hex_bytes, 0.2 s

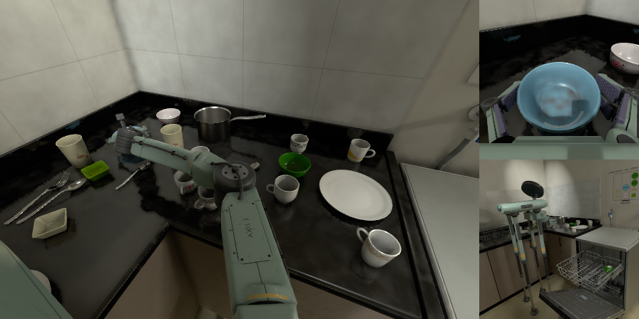R -442 442 700, -46 41 79, 86 0 51, 114. Base. Head 32 39. Camera 1345, 0 63 78, 100 0 0

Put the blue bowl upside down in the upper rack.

8BC7FE7A7800800800193800800800800800
